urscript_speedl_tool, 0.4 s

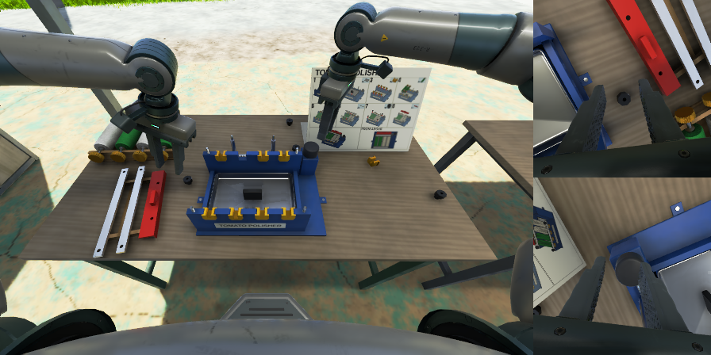R 179 387 477, 0 100 0, -54 0 -84, 42. L -261 400 349, -27 96 -1, -94 -26 24, 42. Base. Head 0 52. Camera 566, 0 79 61, 100 0 0

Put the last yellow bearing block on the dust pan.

speedl(in_tool([0.168, -0.167, 0.133, -0.01, 0.00, 0.71]), a=5) # right
rq_move(171) # right
speedl(in_tool([-0.115, 0.132, 0.066, 0.14, 0.04, -1.56]), a=5) # left
rq_move(171) # left
set_base([0.000, 0.000, 0.000])
set_head([0.00, 0.00])
